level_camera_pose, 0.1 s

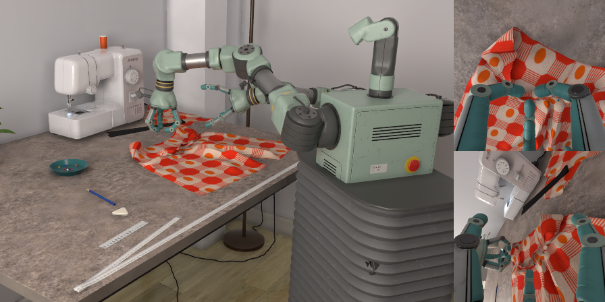R -41 522 1942, -88 37 31, 35 93 -13, 142, tips 0 -82 147, 71 42 146, -71 41 147. L -211 573 1826, -9 100 5, -25 -7 97, 19, tips 0 18 132, 15 -9 133, -15 -9 132. Camera 655, 1 33 94, 100 -2 0
R490630736412537531535593487142t500500500i500500500m500500500 L447643707491600505475493597019t500500500i500500500m500500500

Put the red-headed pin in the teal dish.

L460646715499600501480499598019i500499500
